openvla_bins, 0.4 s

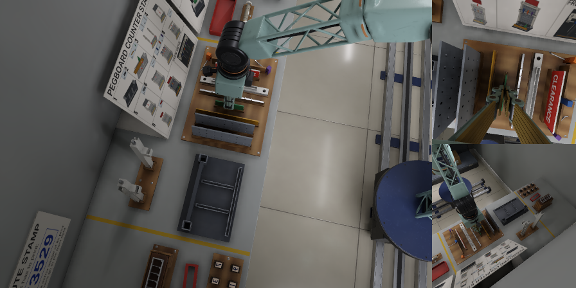R 47 -141 1156, -1 32 95, 21 -93 31, 3. Camera 1096, 0 -32 -95

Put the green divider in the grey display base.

128 123 109 128 128 128 0
